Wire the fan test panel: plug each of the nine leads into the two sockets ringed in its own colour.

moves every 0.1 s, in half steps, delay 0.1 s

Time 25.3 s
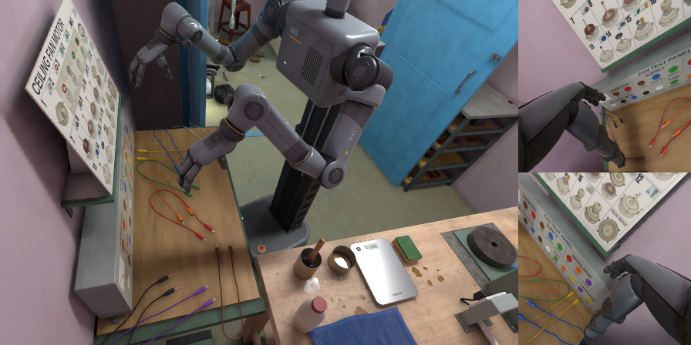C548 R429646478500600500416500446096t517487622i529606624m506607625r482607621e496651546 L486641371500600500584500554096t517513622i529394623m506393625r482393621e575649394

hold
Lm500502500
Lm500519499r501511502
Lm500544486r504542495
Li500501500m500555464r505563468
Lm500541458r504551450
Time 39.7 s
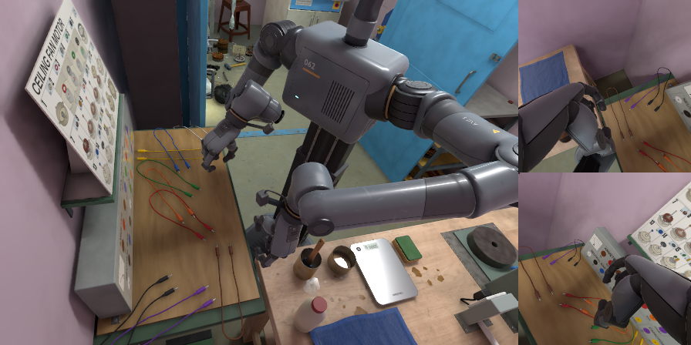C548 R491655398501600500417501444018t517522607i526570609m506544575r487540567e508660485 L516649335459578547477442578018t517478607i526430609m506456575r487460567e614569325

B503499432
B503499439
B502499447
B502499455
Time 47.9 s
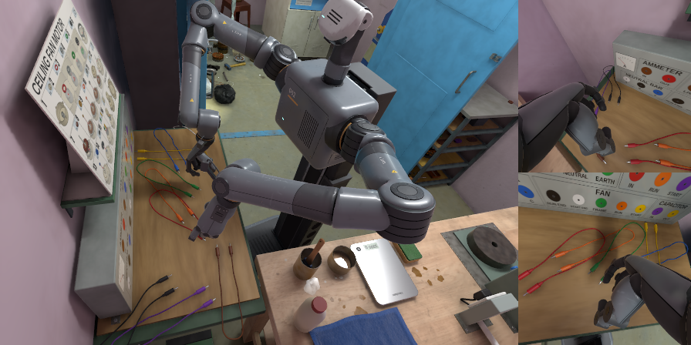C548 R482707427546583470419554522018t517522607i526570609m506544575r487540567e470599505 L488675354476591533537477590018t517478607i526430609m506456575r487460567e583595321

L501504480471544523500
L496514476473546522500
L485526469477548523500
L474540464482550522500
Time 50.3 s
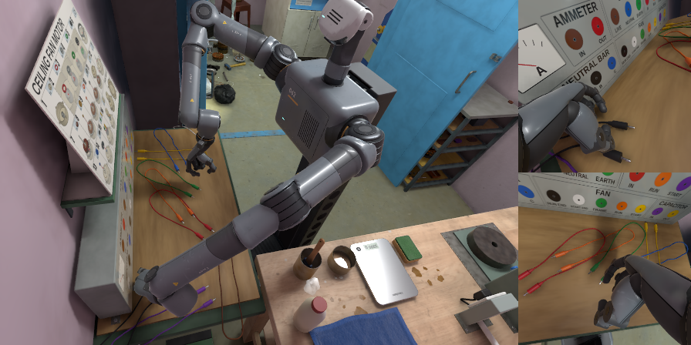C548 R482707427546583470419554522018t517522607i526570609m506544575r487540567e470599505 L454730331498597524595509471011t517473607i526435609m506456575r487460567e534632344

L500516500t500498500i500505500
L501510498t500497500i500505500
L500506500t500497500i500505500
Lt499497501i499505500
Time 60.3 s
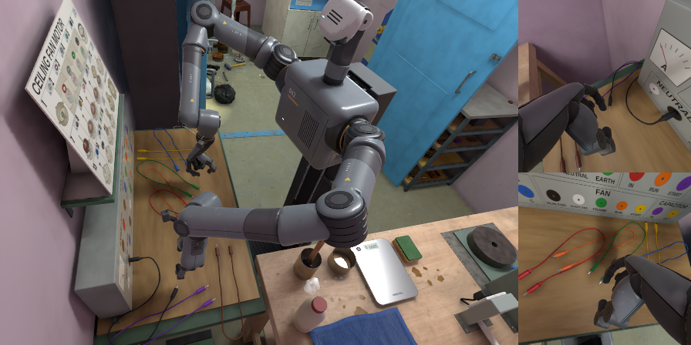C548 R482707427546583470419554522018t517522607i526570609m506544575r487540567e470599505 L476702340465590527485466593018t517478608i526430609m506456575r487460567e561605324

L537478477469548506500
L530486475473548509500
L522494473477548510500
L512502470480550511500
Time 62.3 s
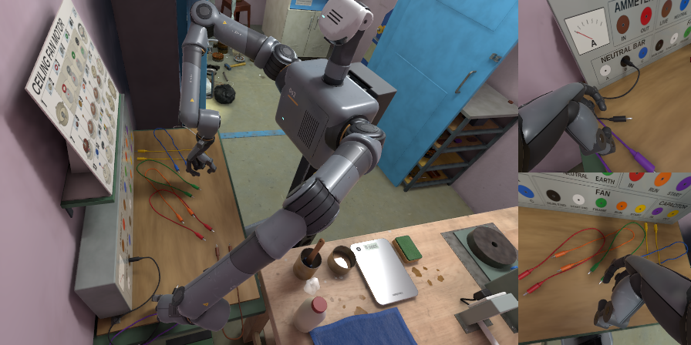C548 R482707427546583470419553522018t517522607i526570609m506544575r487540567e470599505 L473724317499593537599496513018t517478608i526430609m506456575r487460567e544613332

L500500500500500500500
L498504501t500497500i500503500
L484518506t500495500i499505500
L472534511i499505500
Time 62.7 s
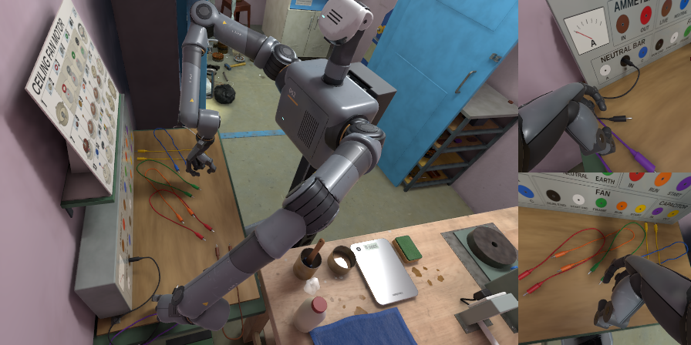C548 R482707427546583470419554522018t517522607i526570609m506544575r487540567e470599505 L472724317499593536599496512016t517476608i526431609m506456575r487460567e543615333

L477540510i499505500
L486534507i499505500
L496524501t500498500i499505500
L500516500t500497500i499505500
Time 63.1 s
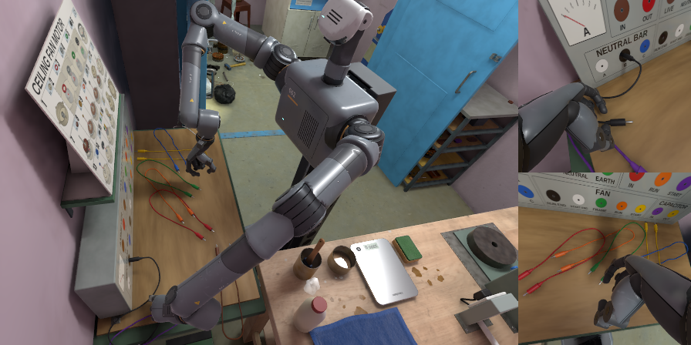C548 R482707427546583470419554522018t517522607i526570609m506544575r487540567e470599505 L468732319500593537599496512009t517472608i525438609m506456575r487460567e540623336

L502510501t500497500i500505500
L500504500t500497500i499506500
Lt500497500i500506500
Lt500496500i500506500
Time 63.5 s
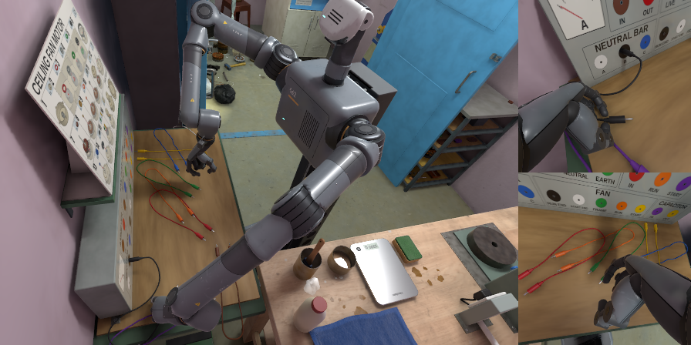C548 R482707427546583470418553522018t517522607i526570609m506544575r487540567e470599505 L468733319499593536599496513003t518470608i525445609m506456575r487460567e540625336

Lt500495500i500506499
Li500505498
Lt499499499i500501499
Lt500495498i500504498m500500499r500500499
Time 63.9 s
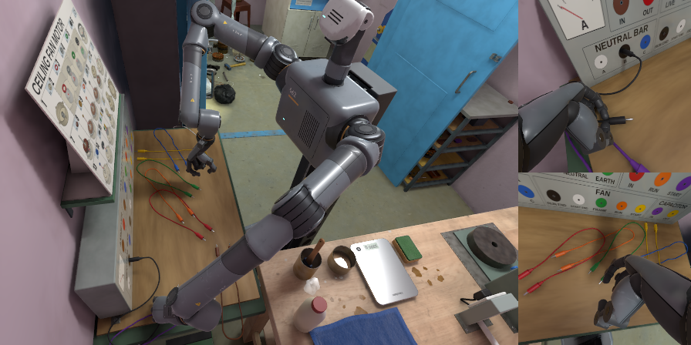C548 R482707427546583470418553522018t517522607i526570609m506544575r487540567e470599505 L468733319499593536599496513000t518469608i524450609m506456575r487460567e540624336

Lt500491496i499507495m500500497r500500497
L498500499t501488495i499510494
L498490499t501488495m500500497r500500497
L500480500t501490496i499508495m500500497r500500497
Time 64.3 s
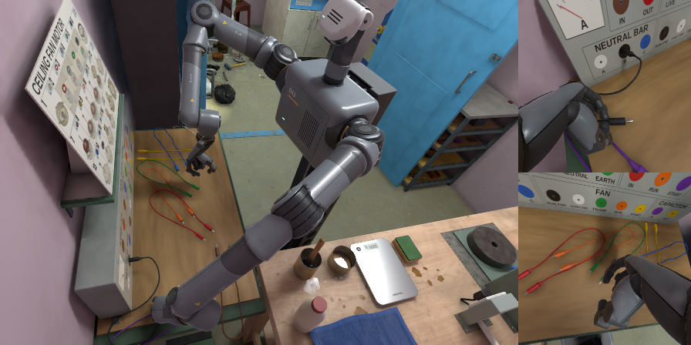C548 R482707427546583470419554522018t517522607i526570609m506544575r487540567e470599505 L468733319499593536599496513000t517467607i524452608m506456573r487460564e540624336

L500470500t502493498i500505497m500500497r500500497
L502468501t502494498m500500497r500500497
L500478500m500500497r500500497
Lt502494498m500500497
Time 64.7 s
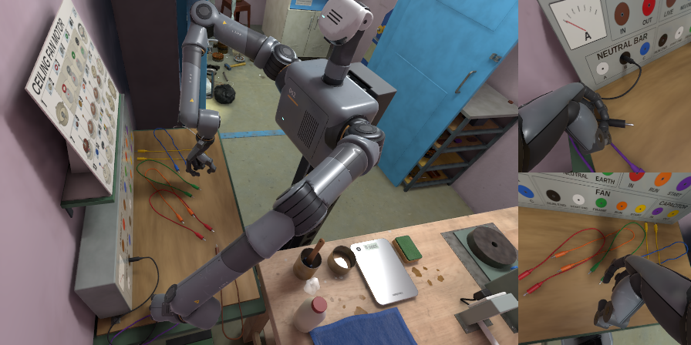C548 R482707427546583470419554522018t517522607i526570609m506544575r487540567e470599505 L468727319499593536599496513000t516467608i524452609m506456569r487460560e541618335

Lm500500497r500499498
hold
L502498501502500501500m500500497r500499499
L503484503510490501500
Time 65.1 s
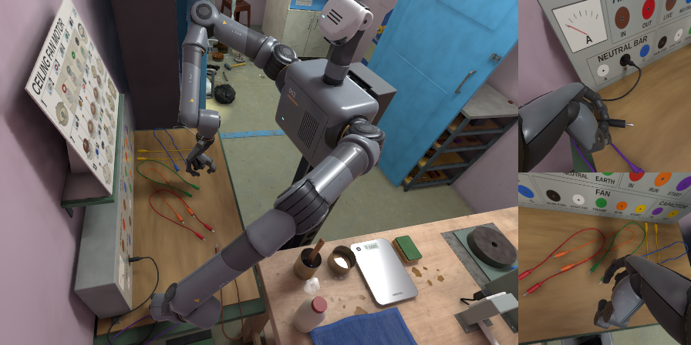C548 R482707427546583470419554522018t517522607i526570609m506544575r487540567e470599505 L468727319499593537599496512000t516467608i524452609m506456565r487459558e541618335

L507470506518478501500m500499499r500499499
L512452516527466501500
L519442530532458502500
L525436546532454502500
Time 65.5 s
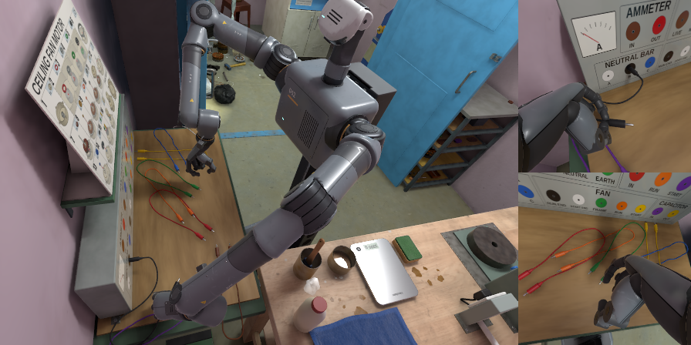C548 R482707427546583470419554522018t517522607i526570609m506544575r487540567e470599505 L469719322490586550595494530000t516467608i524452609m506455564r487458557e547609330

L529436562531452500500
L528442572529452499500
L524450581527452499500
L518464579524456496500
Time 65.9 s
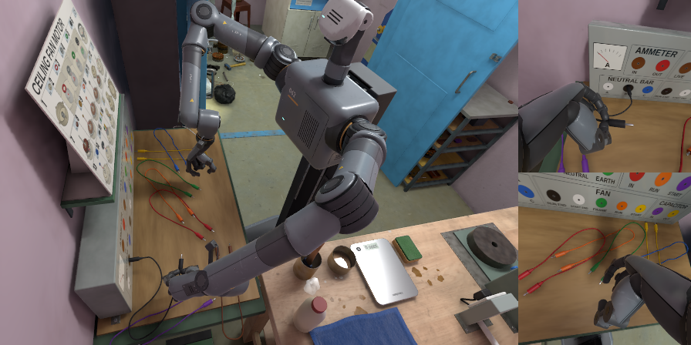C548 R482707427546583470419554522018t517522607i526570609m506544575r487540567e470599505 L474706336468574560578484561000t516467608i524452609m506455564r487458557e564599324

L514476572520464493500t502492497i499506496e588554464
L509482567519466493500t502491497i499507495e560554477
L499484574519460491500t502490496i499508494e522550489
L488488584520452489500t503489495i499509493e484546498
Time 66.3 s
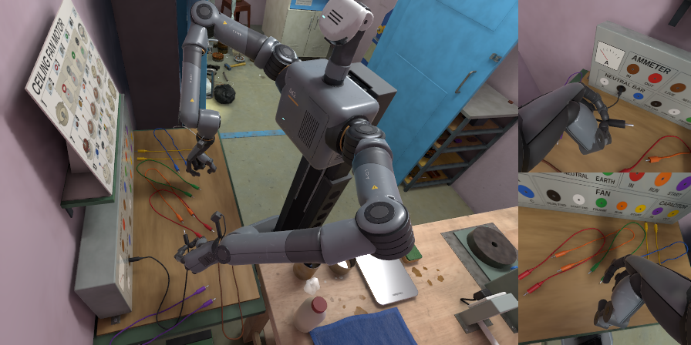C548 R482707427546583470419553522018t517522607i526570609m506544575r487540567e470599505 L477700352454567559556470577000t516466608i524452609m506455564r487458557e578610318

L481500588523450485500t503490496i500508494m500500499r500499499e453546506
L472512582525452484500i499509494e427540516
L466524574528454481500t503489495i499510493
L458530565528456479500
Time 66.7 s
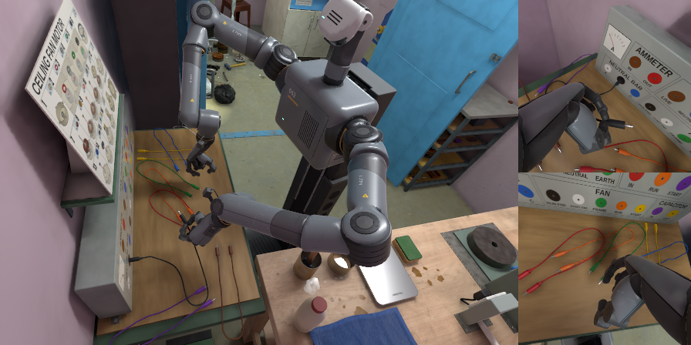C548 R482707427546583470419553522018t517522607i526570609m506544575r487540567e470599505 L471701369441563551522451584000t516466608i524452609m506455563r486457556e564619321

L452538557532458480500
L447542550536462481500
L444546541538464481500
L440546530542468482500
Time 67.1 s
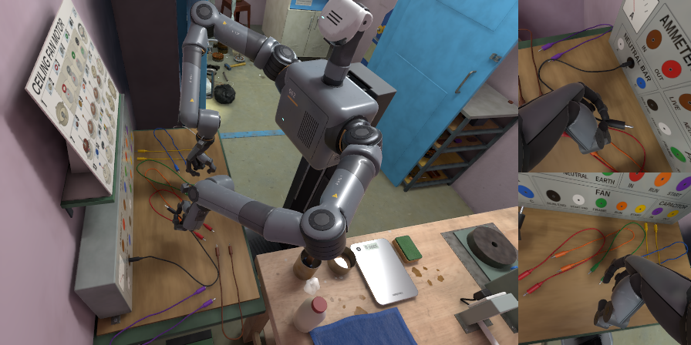C548 R482707427546583470419553522018t517522607i526570609m506544575r487540567e470599505 L460710381435559548488430571000t515466608i524452609m506455563r486457556e550631329

L441546519545472485500
L444542508546474490500
L454534500539480494500
L466524495529488499500
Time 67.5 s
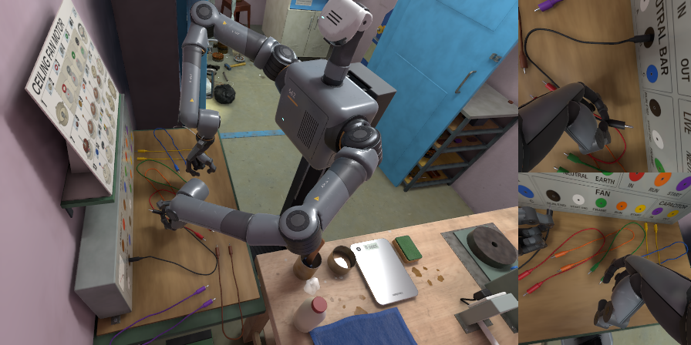C548 R482707427546583470419553522018t517522607i526570609m506544575r487540567e470599505 L448719385431550552468414539000t515466608i524452609m506455563r486457556e546644336

L483510495516494502500
hold
Lt503490496i499509494
Lt503493498i500506496
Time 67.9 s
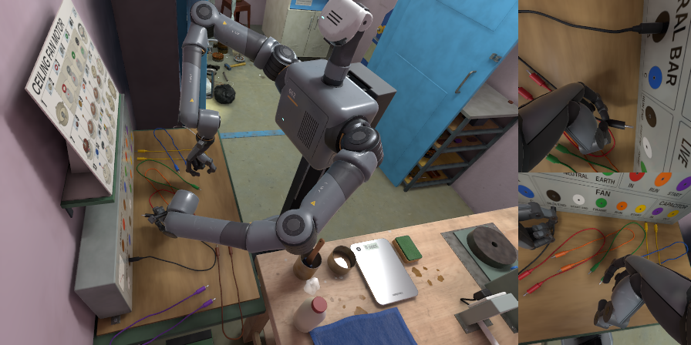C548 R482707427546583470419553522018t517522607i526570609m506544575r487540567e470599505 L444721385429545554466411529000t515466608i524452609m506455563r486457556e546647337

L497502497501500498500t503494498
L479512492502494492500
L466520489502490486500
L465514491504488485500
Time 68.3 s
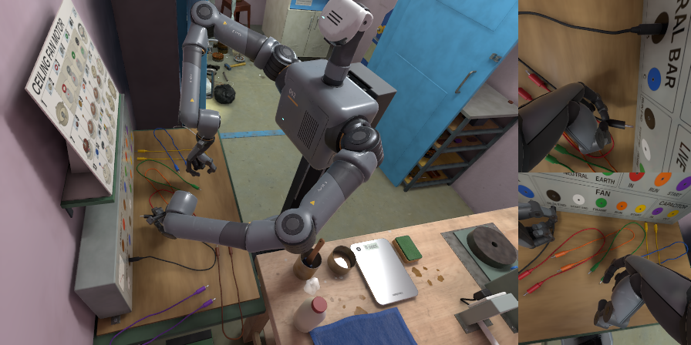C548 R482707427546583470418553522018t517522607i526570609m506544575r487540567e470599505 L442723383429547553462412527000t516466608i524451609m506455563r486457556e543649341

L473504493504490486500
L481498495502494492500t503493497
L487498494t502494497
L495498497500498500500
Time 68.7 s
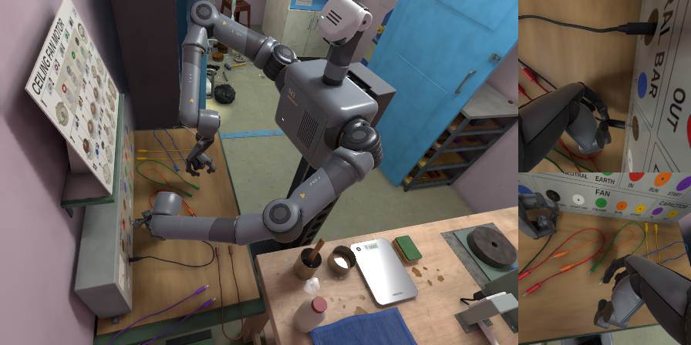C548 R482707427546583470419554522018t517522607i526570609m506544575r487540567e470599505 L436724382430552550453415523000t515466608i524451609m506455563r486457556e538649347

Li500506496m500500501r500501501
L495490495m500500502
L496482493t503493497i499507495r500501502
L496478491
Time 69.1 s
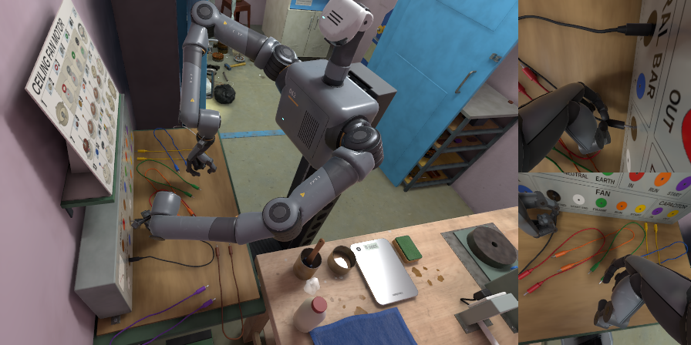C548 R482707427546583470419553522018t517522607i526570609m506544575r487540567e470599505 L436723381430551549453415522000t515466608i524451609m506455564r486458557e538648346

L498480491
Lt503492497i499508495
Li499509494
Li499508495m500501501
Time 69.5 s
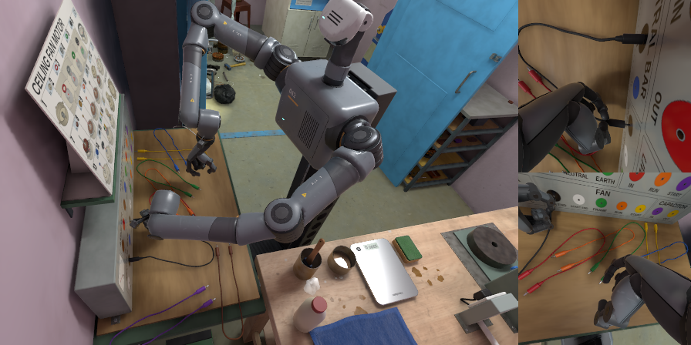C548 R482707427546583470418553522018t517522607i526570609m506544575r487540567e470599505 L436720380430552549453415522000t515466608i524450609m506455565r487458558e539647345

Li499509494
L492496498t503491496
L486494498i499510494
L478492496t503490495i499510493
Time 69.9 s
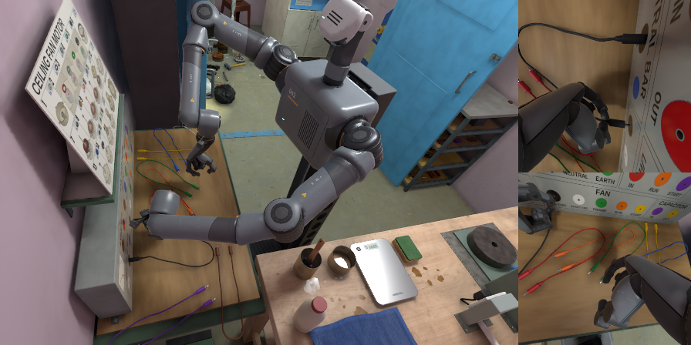C548 R482707427546583470418553522018t517522607i526570609m506544575r487540567e470599505 L436720380430552549452415522000t515465608i524450609m506456566r487458558e538647345

L472494495
L469492492t504489494i499512492m500499499r500499499
L471494492
L473492493
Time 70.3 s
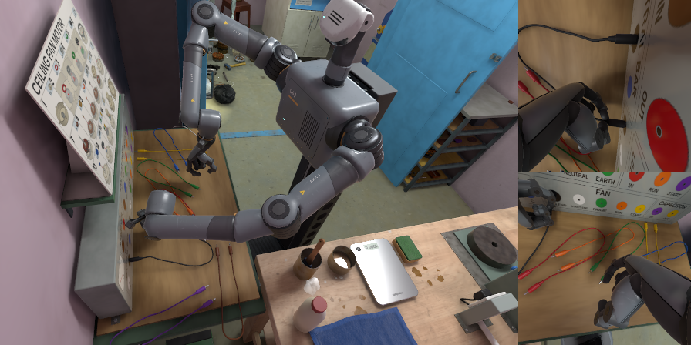C548 R482707427546583470418553522018t517522607i526570609m506544575r487540567e470599505 L434720380431552549452415522000t514465608i524450608m506455565r486457558e536647348

hold
L477494494
L486494496
L496494501
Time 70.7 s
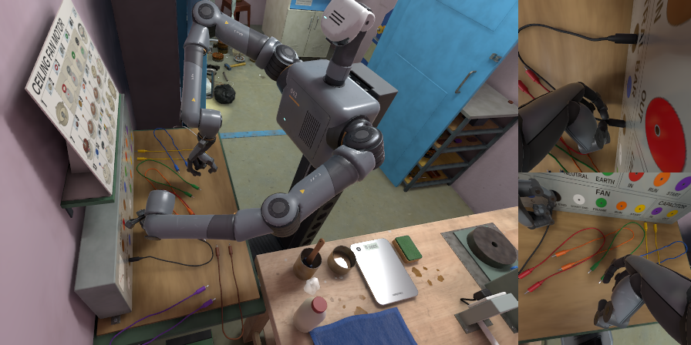C548 R483706427546583470418553522018t517522607i526570609m506544575r487540567e470599505 L434720380430552549452415522000t514465608i524450608m506455565r486457557e537647347

L496494501t504489495m500500499r500500499
hold
L496494501
hold
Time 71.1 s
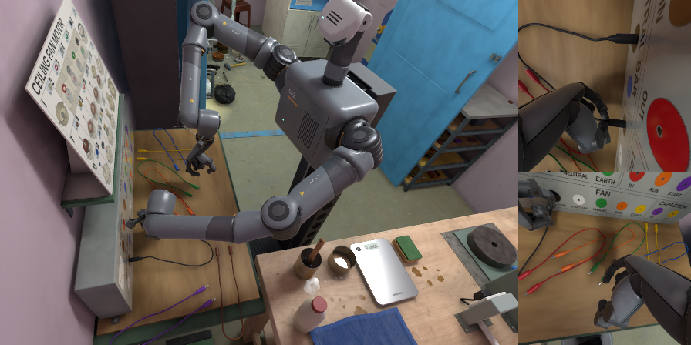C548 R482707427546583470419553522018t517522607i526570609m506544575r487540567e470599505 L434720380430552549452415522000t515465608i524450609m506455564r486457556e537647346

R500498500499498502500 L496496501t504490495i499511493
R506486502498486508500 L498498499t504495497i500503496m500501503r500501503
R513474506496474515500 L502500501t503505500i501489500m500502507r500501505
R522468512494462523500 L506500500t503512501i502481500m500500507r500502509
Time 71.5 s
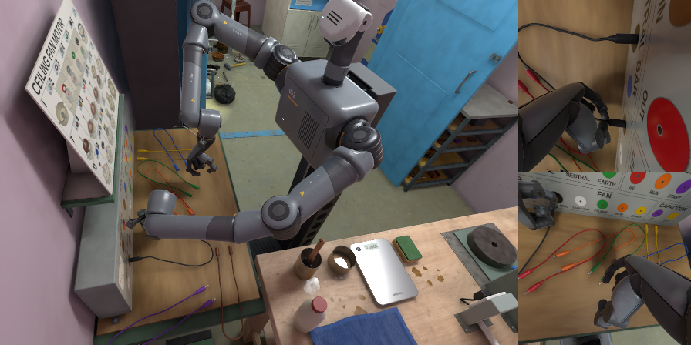C548 R482705427545585472415550516018t517522607i526570609m506544575r487540567e471597507 L434720380430552549453415522000t515465608i524449609m506456566r487458558e537647346

R521470514492456529500e516474525 L515500500t502513501i502481501m500500507r500502507
R503492511488452530500e512486524 L525494498t500509501i501489500m500499507r500501505
R478518505486452527500 L536488495t499503499i500497500m500500506
R449544499485454525500 L546484491498502499500t500500499m500500503
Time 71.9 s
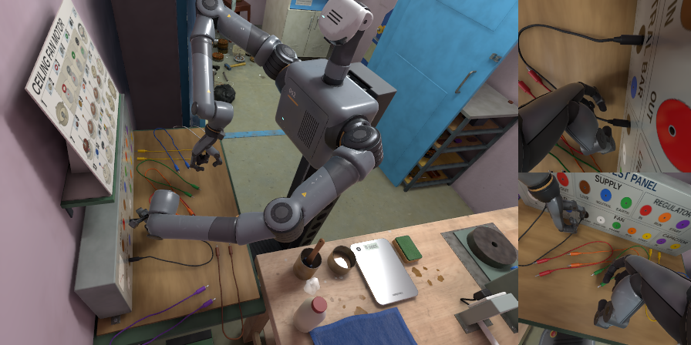C548 R484702430535591478407532482018t517522607i526570609m506544575r487540567e473595512 L438719379430551549453414523018t518478609i526430609m506456575r487460566e541646342

R427562493484458523500 L553478495495504497500t500500499m500500499
R422572490483462518500 L566466495491506495500
R429574487483464516500e485564500 L576452495489508495500
R451566491484468514500e492570514 L579442498485510496500
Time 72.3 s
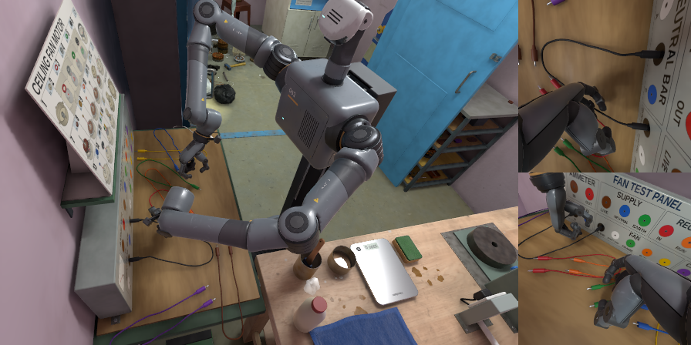C548 R469715428528593477414514451018t517522607i526570609m506544575r487540567e470605511 L451713378432555548453417528018t517478608i526430609m506456575r487460567e550638331

R472550497487476511500e500564523 L572434501479512494500
R486526498492488506500e502540515 L553426504470516494500
Re501514504 L533426507464520495500
R498500499 L514446508468520498500
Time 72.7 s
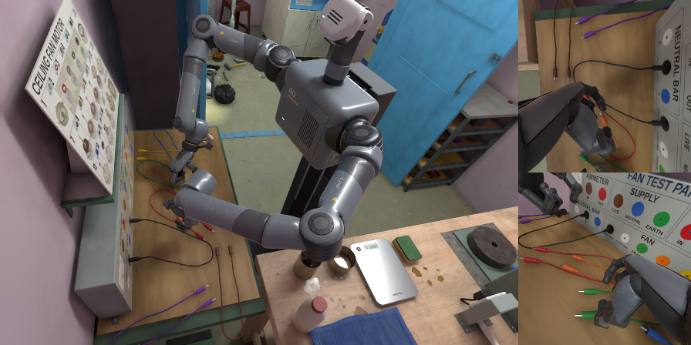C548 R464724427526593474422504438018t517522607i526570609m506544575r487540567e470613514 L465699378438565544454425547018t517478608i526430609m506456575r487460567e553625326

R500500500 L503472505475516500500
L499490502486508498500
hold
hold
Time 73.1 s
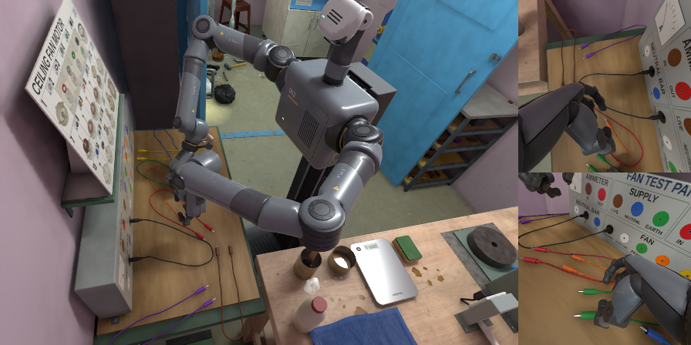C548 R464724427525593474422504438018t517522607i526570609m506544575r487540567e470613514 L466693379443572538458434562018t517478608i526430609m506456575r487460567e550621328

R499502498i500499500
R494518484500498500500t500505500i499495500e494522490
R489536472500496500500e490544483
R491540479i500495500e493548486 Le499498502
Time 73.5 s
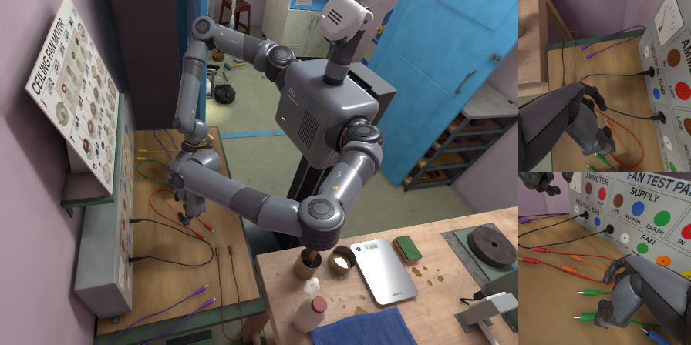C548 R463727424526593474422504437015t517524607i526567609m506544575r487540567e469618512 L466693379443573538458434562018t517478608i526430609m506456575r487460567e550620328

R492534490i500495500e499536498
R497524497t500501500i499495500e503530505
R500516500t500502500i499495500e503520505 L502498501499502502500
R502510501t500503501i499495500e504518507
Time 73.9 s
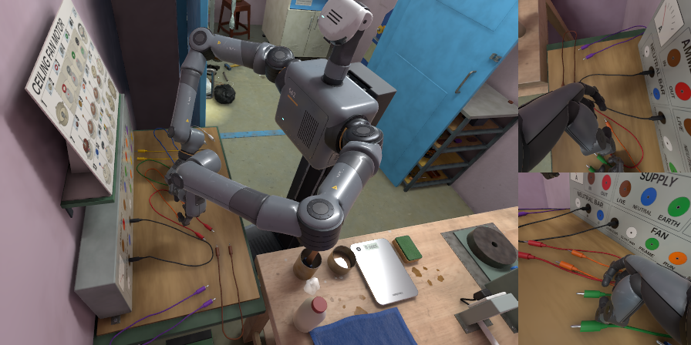C548 R461733422526593474423504437008t517528607i525561609m506544575r487540567e469624511 L466693379443572538458434562018t517478608i526430609m506456575r487460567e550620328

R502506501t500503500i499495500 L500500500500500500500
R500504500500498500500t500504500i499495500
Ri499495499
Rt500504500i499494499
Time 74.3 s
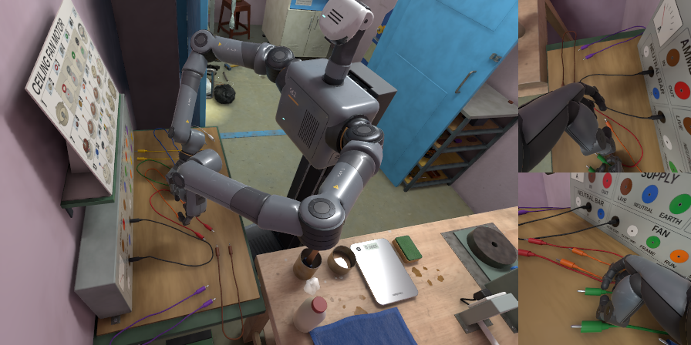C548 R462734422526593474423504436002t517531607i525555609m506544575r487540567e469625512 L466693379443572539459434563018t517478608i526430609m506456575r487460567e550620328

hold
Rt500504500i499495499
Rt500501500i500499499
R498502499t501505499i500496498m500500499r500500499
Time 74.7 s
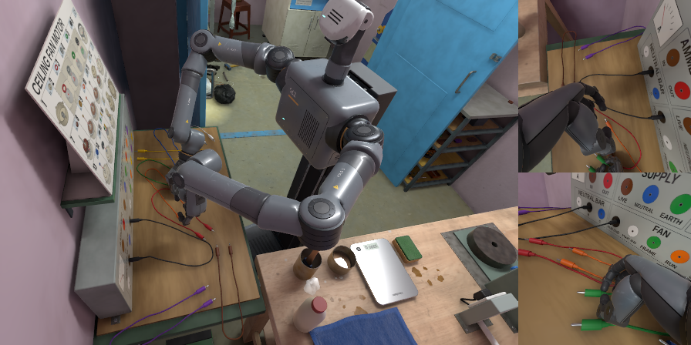C548 R462734422526593474423504436000t517532607i524551609m506544575r487540567e469625512 L466693379443572539459434563018t517478608i526430609m506456575r487460567e550620328

R498500499t501509497i499493495m500500497r500500497
R498490499t501511496i499491494e504500509
R500480500i499491494m500500497r500500497e505492514
R501472502t502507497i500493496m500500497r500500497e502478509
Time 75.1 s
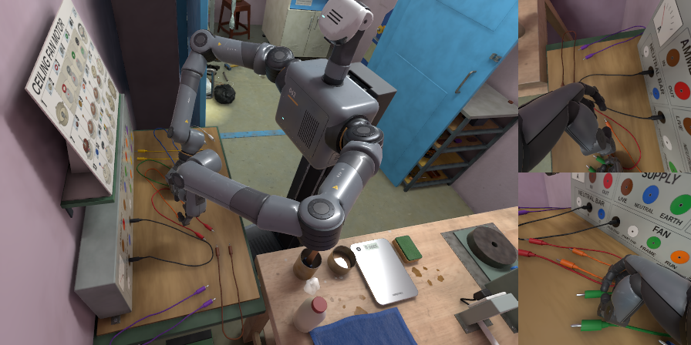C548 R461733422526593474423504436000t516535607i524550608m506544572r487540564e470624513 L466694379443572539459434563018t517478608i526430609m506456575r487460567e550620328

R500468500t502504499i500496498m500500497r500500497e501476504
R500480500m500500497r500500497e499480504
Rm500500497r500500497e499492502
R501498498m500500497
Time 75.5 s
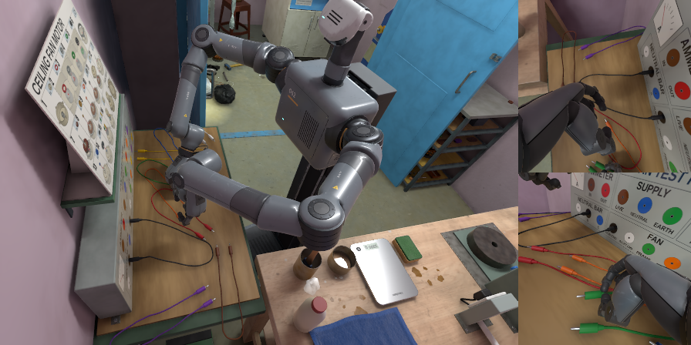C548 R462728422526593474423504436000t516534607i524550609m506544568r487540560e470621514 L466693379443572539459434563018t517478608i526430609m506456575r487460567e550620328

hold
R500498500500502500500r500502499
R500486500503514497500
R500474500507526489500e499484502
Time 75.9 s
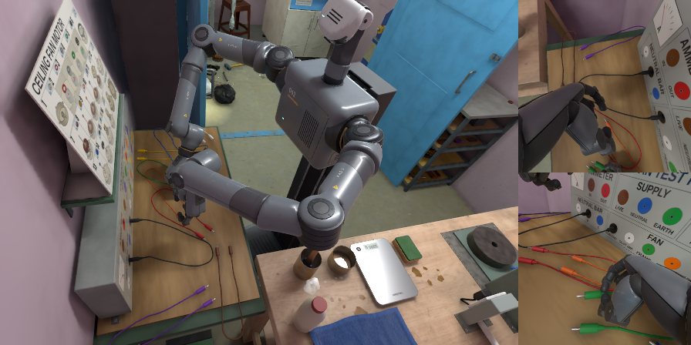C548 R461727422526593474422504438000t516534607i524550609m506544566r487541558e470621515 L466693379443572539459434563018t517478608i526430609m506456575r487460567e550620328

R499466502510538484500e499478498
R499462502513548481500e500480500
R499464502512550478500r500500501e499484498 Le501502498
R498468501508550477500m500500501e498484493
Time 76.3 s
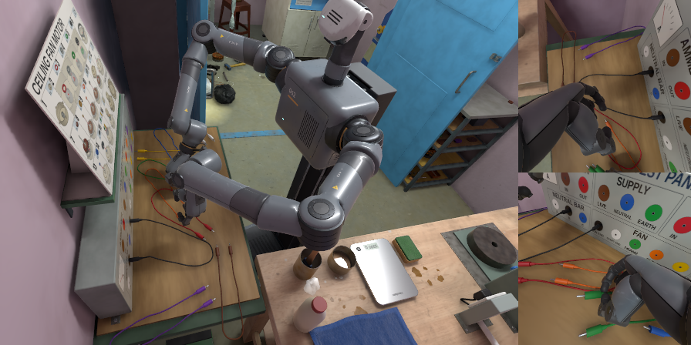C548 R461720422529592473408519465000t516534607i524550609m506544566r487542558e470616514 L466693379443572539459434563018t517478608i526430609m506456575r487460567e550620328

R496474499507550475500r500499501e498492493
R494476498505550474500r500499501
R496484501502550476500m500500501
R494486498500552477500r500500501
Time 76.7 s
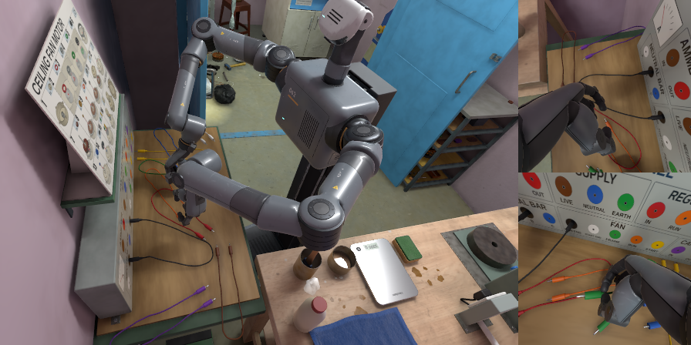C548 R461714422534587465407537502000t516534607i524550609m506544567r487541560e470615514 L466693379443572539459434563018t517478608i526430609m506456575r487460567e550620328

R492490498498552475500m500500502r500500501
R490492497497550474500r500500501
R490496497494550476500r500500501
R488498497491550479500
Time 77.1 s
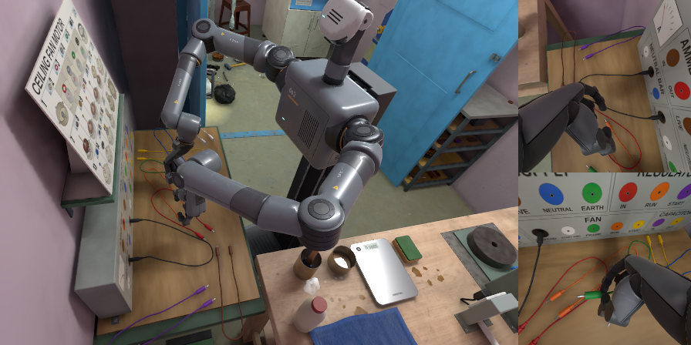C548 R459712421533580450423554535000t516534607i524550609m506544569r487541561e470617513 L466693379443572539459434563018t517478608i526430609m506456575r487460567e550620328

R486502496491550479500r500500501
R485504496489550480500
R483506495486550482500e499508502
R481508495484552481500
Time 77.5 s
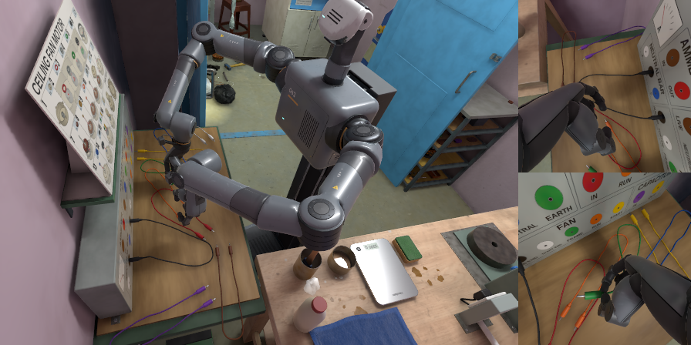C548 R455712420523571434450567555000t516534607i524550609m506544569r487541562e470619514 L466693379443572539459434563018t517478608i526430609m506456575r487460567e550621328

R477510492482552483500
R475514491481552485500r500500499
R471518492481550487500m500500499
R468520489480550489500
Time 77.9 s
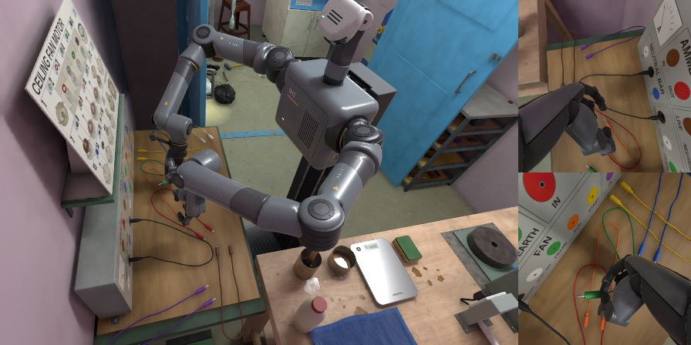C548 R449714417502560420482579559000t516534607i524550609m506544569r487541561e470623514 L466693379443572539459434563018t517478608i526430609m506456575r487460567e550621328

R466526489480552490500r500500499
R464528486479550492500
R466524489481542495500
R472518490486532498500
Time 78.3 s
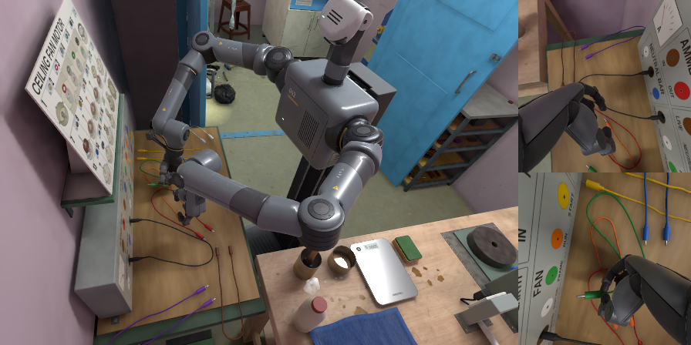C548 R441720414475548416508588548000t516534607i524550609m506544568r487541560e470629513 L466693379443572539459434563018t517478608i526430609m506456575r487460567e550621328

R485510496492518500500r500500501
R496502499r500501500
Rm500500499r500500499
hold
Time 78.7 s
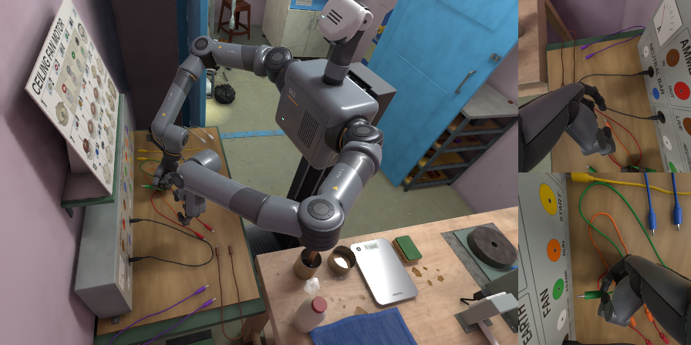C548 R437721414466544417514590541000t516534607i524550609m506544568r487542560e470631512 L466693379443572539459434563018t517478608i526430609m506456575r487460567e550621328

R498500499502500499500m500500499r500500499
R481508495503504495500
R466514489503508488500
R464510488504508486500
